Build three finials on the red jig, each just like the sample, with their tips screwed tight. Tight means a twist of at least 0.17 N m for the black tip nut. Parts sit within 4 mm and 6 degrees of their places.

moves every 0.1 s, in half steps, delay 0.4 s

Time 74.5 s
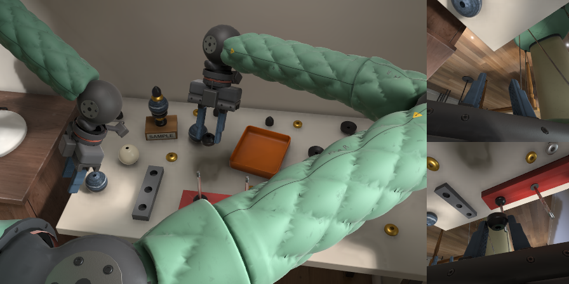C545 R495685437483587453594500465034e585610368 L419690410456587477545500411040e347573464

R555492455500514498500e520506433
R531494474500508500500
R507508488
R498504499
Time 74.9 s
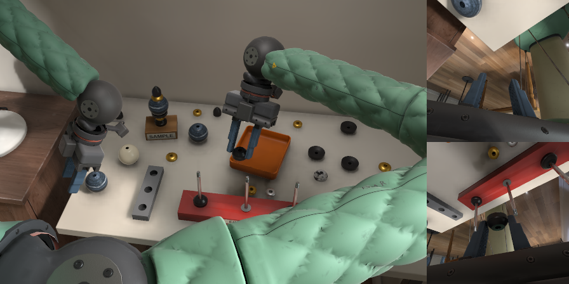C545 R512683423475587456588501452034e596610345 L419690410456587477546500411040e346573464

R496504501500500498500
R498502499
hold
hold
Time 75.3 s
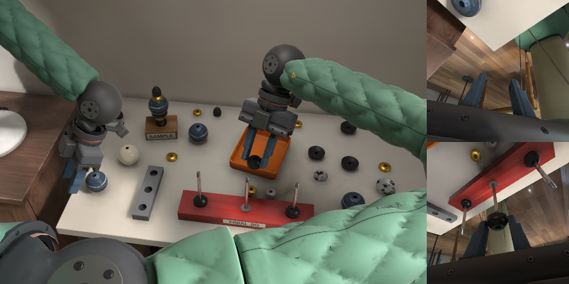C545 R520684417473587458584501446034e599611334 L419690410456587477546500411040e346573464

hold
hold
hold
hold
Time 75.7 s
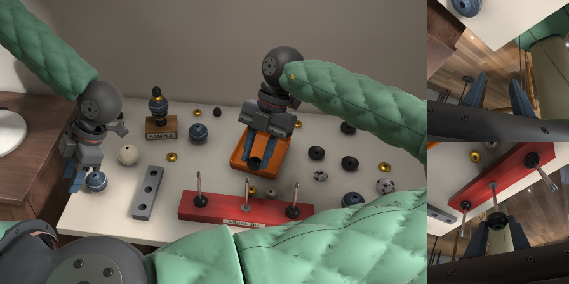C545 R520685417473587458584500446034e599611334 L419690410456587477545500411040e346573464

hold
R496498499
R494498500
hold
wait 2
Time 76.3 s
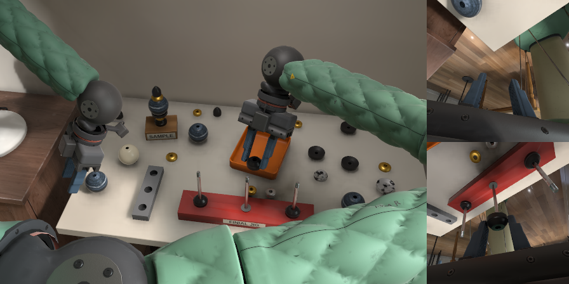C545 R520685417473587458584500446034e599611334 L419691410456587477545500411040e346573464

R491496488
R484498479
R484502475
R484504475
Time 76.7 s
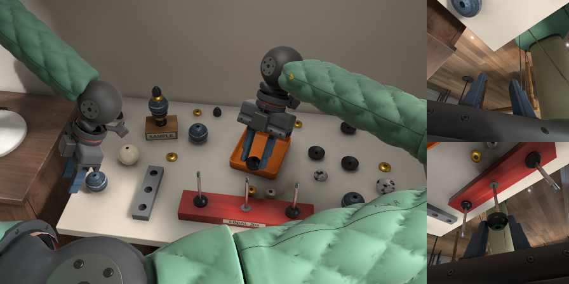C545 R520685417473587458584500446034e599611334 L419690410456587477545500411040e346573464

R487504481
R491504490
R495504495
R498506499
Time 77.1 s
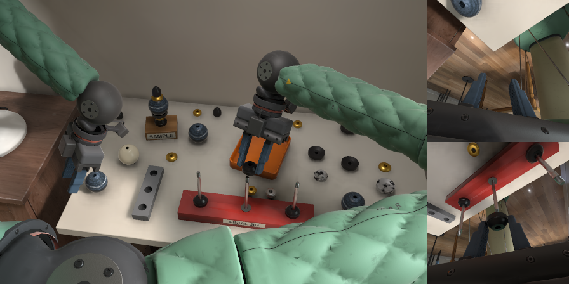C545 R518685414473587458584500446034e599612333 L419690410456587477546500411040e346573464

R498506499
R498506499
R498506499
R498506499
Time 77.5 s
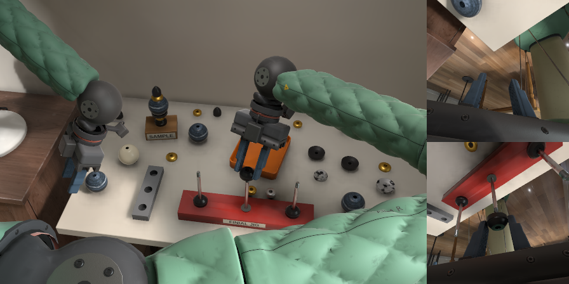C545 R516687412473587458584500446034e599613332 L419690410456587477545500411040e346573464

hold
R498498499
hold
hold
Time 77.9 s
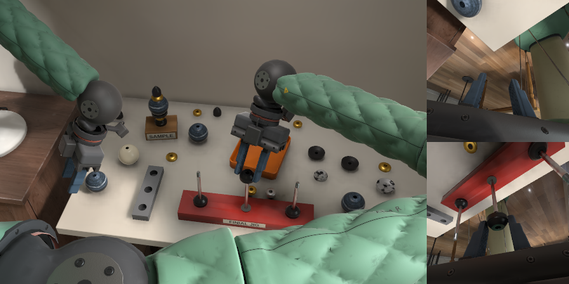C545 R516689412473587458584500446034e599613332 L419690410456587477546500411040e346573464

R498520499
R498544499e495512522
R498562499
R498566499
R498568499
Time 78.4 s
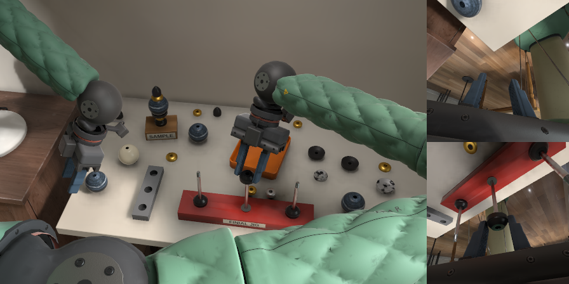C545 R516690412473587458584500446034e599614332 L419690410456587477545500411040e346573464

R498566499
R498558499
R498546499e493516522
R498526499
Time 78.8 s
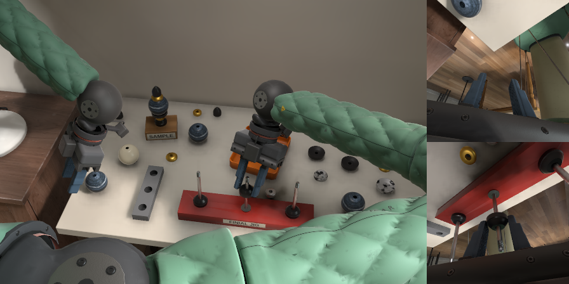C545 R516704412473586458584500446034e599617335 L419690410456587477545500411040e346573464

R498510499
hold
R498498499
hold
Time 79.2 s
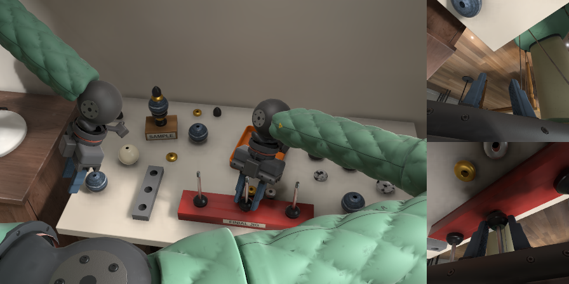C545 R516715412473586458584500446034e598622337 L419691410456587477545500411040e346573464

hold
R498498499500500500515
hold
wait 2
R501490506
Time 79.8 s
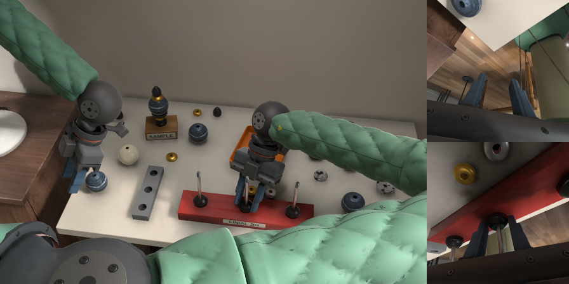C545 R516716412473587458584500446034e598622338 L419690410456587477545500411040e346573464

R509476518500502500500
R513466536500508500500
R514462556500516500500
R510470565500524500491
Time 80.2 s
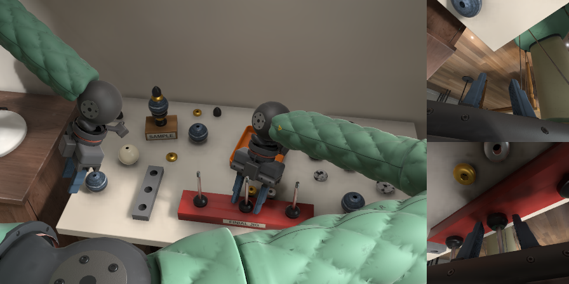C545 R516717412473587458584500446049e598622338 L419691410456587477546500411040e346573464

R507488562502528500500
R505506546502526500500e492504525
R502520526500520500500
R499520511500514500500
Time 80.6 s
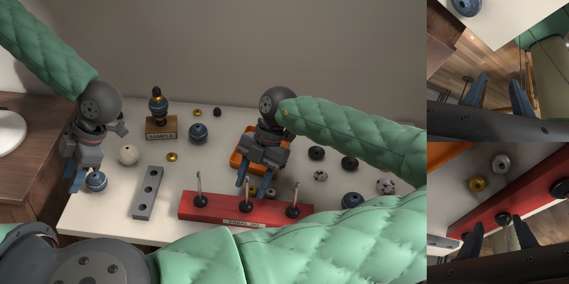C545 R519710421469586460579500439049e597621340 L419690410456587477545500411040e346573464

hold
R498500500
hold
hold
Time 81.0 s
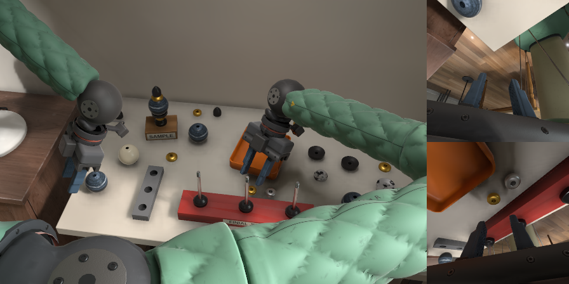C545 R520713430463586465568500427040e596621343 L419690410456587477545500411040e346573464

R498518499
R498540499
R498546499
R500538498
